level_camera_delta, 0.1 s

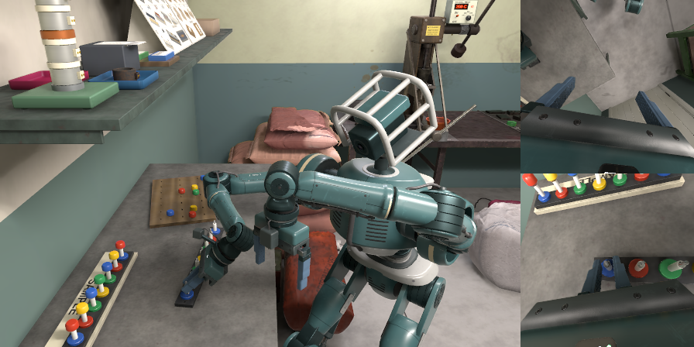R -200 706 873, -71 70 -5, -8 -1 100, 21. L 40 520 691, 0 100 0, 70 0 -72, 110. Base. Camera 752, 0 40 92, 100 0 0

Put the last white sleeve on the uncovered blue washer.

R501490500 L500500500 B500500500
